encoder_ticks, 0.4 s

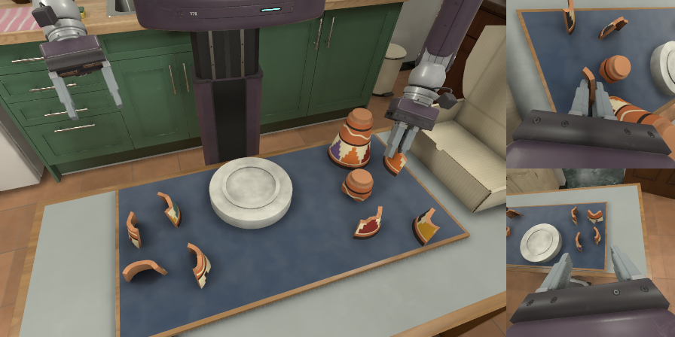R joints 60 18 48 126 113 50 -16, 305 -301 235, 69 22 -70, 30 -95 0, 70. L joints 45 54 40 86 94 38 22, 393 326 83, 47 -40 -79, -38 -90 23, 13. Torso joints 916. Camera 824 -108 561, -68 15 -72, 20 98 1
2735,2251,2599,3480,3330,2613,1867,70,2558,2659,2499,3031,3120,2482,2304,13,916

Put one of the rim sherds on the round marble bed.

2735,2252,2599,3480,3329,2613,1868,70,2494,2611,2440,3074,2863,2480,2286,0,916
